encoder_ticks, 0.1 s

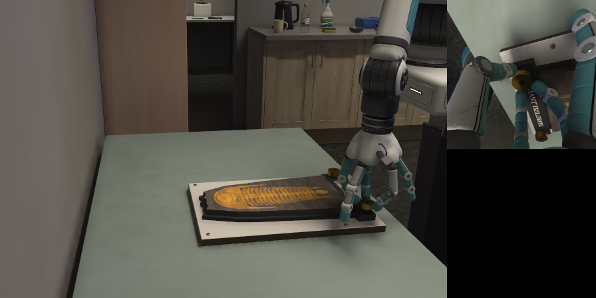R joints -48 32 124 0 25 117, 346 314 904, 0 0 -100, 35 -94 0, 32, tips 0 -24 146, 90 -29 144, 14 19 146, -15 20 147, -90 -29 144. Torso joints 762. Base. Camera 778 1144 1332, -15 -93 -34, -99 16 1
1505,2411,3453,2045,2328,3382,32,0,-24,146,90,-29,144,14,19,146,-15,20,147,-90,-29,144,762,0,0,2048

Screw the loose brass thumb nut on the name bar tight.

1505,2411,3454,2042,2328,3088,34,0,-24,146,101,-33,138,14,21,146,-14,20,147,-101,-33,138,762,0,0,2048
